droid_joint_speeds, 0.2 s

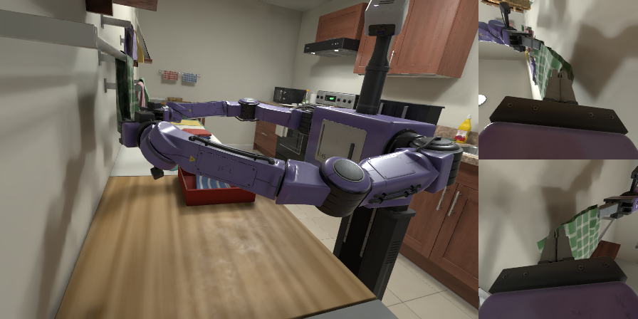R joints 97 50 76 64 27 -42 -89, 746 -249 248, 66 75 0, -75 66 0, 6. L joints 80 11 115 44 -22 -47 -65, 742 -48 262, 38 -92 0, 92 38 0, 5. Torso joints 647. Base. Camera 690 623 393, -33 -90 -30, -94 31 11

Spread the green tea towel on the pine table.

[0.27, 0.18, -0.21, 0.29, -0.15, 0.07, 0.32, 0.95, -0.04, 0.25, -0.03, 0.51, -0.29, 0.22, 0.45, 1.00, -0.001, 0.000, 0.000, 0.00]
